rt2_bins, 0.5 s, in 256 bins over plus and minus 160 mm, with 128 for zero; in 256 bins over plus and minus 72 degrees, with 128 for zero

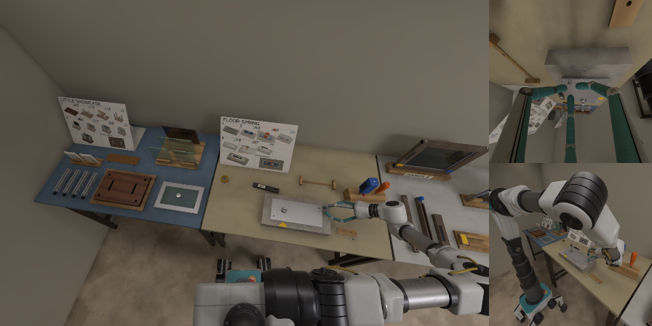R 389 -429 90, 27 68 -68, -75 59 29, 20, tips 0 -15 200, 18 9 201, -12 7 199. Base. Camera 47 -14 1159, 50 0 -87, -1 -100 -1

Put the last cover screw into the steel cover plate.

0 106 107 127 95 135 118 231 128 128 128 126 128 128 128 128 128 128 128 128
